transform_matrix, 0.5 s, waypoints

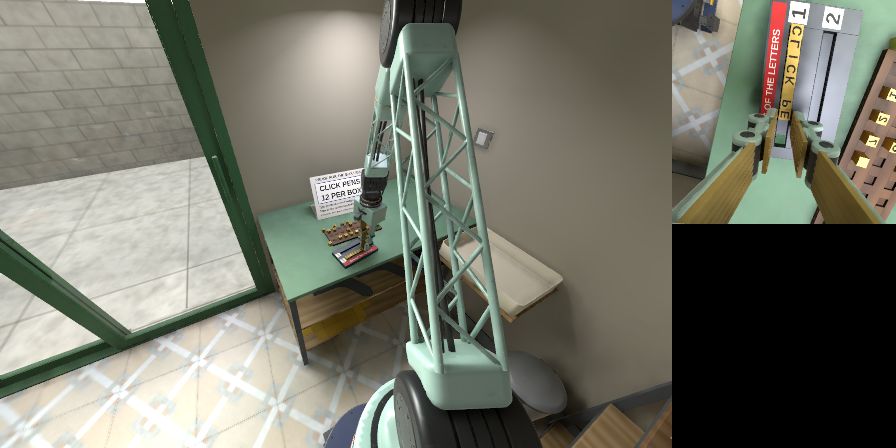R 663 -299 53, 0 0 -100, 99 13 0, 19. Base. Camera 55 171 804, 68 -35 -64, -46 -89 0
matrix: -0.134 0.991 0.001 0.663 0.991 0.134 0.002 -0.299 0.002 0.001 -1.000 0.053; gripper: 0.019
base: 0.000 0.000 0.000

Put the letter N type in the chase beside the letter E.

matrix: -0.508 0.861 0.001 0.745 0.861 0.508 0.002 -0.278 0.001 0.002 -1.000 0.070
